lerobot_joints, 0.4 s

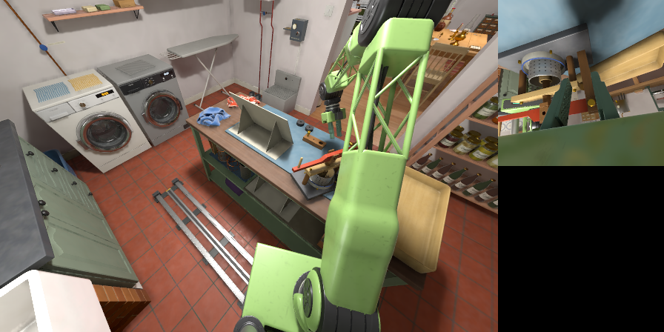R joints -1 44 96 -22 74 -20, 779 -71 179, -51 -37 -78, 57 -82 2, 34. Torso joints 671. Base. Camera 14 213 766, 61 15 -78, 24 -97 0
{"j1.pos": -1.2, "j2.pos": 44.2, "j3.pos": 96.4, "j4.pos": -21.7, "j5.pos": 74.1, "j6.pos": -20.4, "grip.pos": 32, "t1.pos": 670.6, "forward.pos": 0.0, "left.pos": 0.0, "turn_left.pos": 0.0}

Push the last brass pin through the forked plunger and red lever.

{"j1.pos": -0.9, "j2.pos": 42.2, "j3.pos": 97.9, "j4.pos": -14.8, "j5.pos": 58.7, "j6.pos": -22.5, "grip.pos": 32, "t1.pos": 670.7, "forward.pos": 0.1, "left.pos": 0.1, "turn_left.pos": 0.0}
